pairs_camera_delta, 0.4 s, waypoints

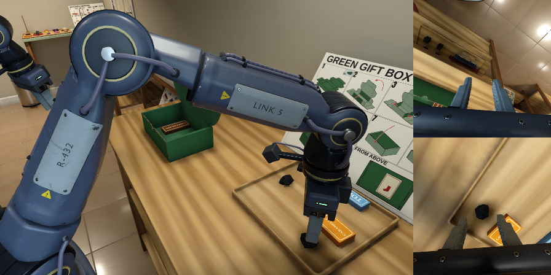R 201 164 509, 6 85 52, 33 -51 80, 49. L -447 -88 772, 20 71 68, -84 -24 49, 34. Base. Camera 478, -6 -85 -52

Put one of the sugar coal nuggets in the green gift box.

R: position x=+3 y=+37 z=+24 rotation rx=-0.1 ry=+0.0 rz=+0.1 | L: position x=+1 y=+0 z=+0 | base forward=+0 left=+0 turn_left=+0.0
